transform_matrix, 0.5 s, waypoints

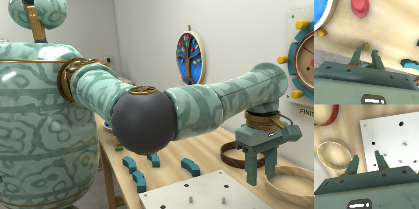R 233 -602 99, 1 -1 -100, -93 38 -1, 48. L 309 -19 45, 0 0 -100, -38 -92 0, 31. Base. Camera -279 -763 416, 72 64 -26, 65 -76 -8
right matrix: -0.379 -0.925 0.005 0.233 -0.925 0.379 -0.013 -0.602 0.010 -0.010 -1.000 0.099; gripper: 0.048
left matrix: 0.924 -0.384 0.000 0.309 -0.384 -0.924 -0.004 -0.019 0.001 0.003 -1.000 0.045; gripper: 0.031
base: 0.000 0.000 0.000

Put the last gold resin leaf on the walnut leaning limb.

right matrix: -0.376 -0.927 0.003 0.233 -0.927 0.376 -0.012 -0.602 0.010 -0.007 -1.000 0.098
left matrix: 0.926 -0.379 0.000 0.311 -0.379 -0.926 -0.004 -0.017 0.001 0.003 -1.000 0.019; gripper: 0.030
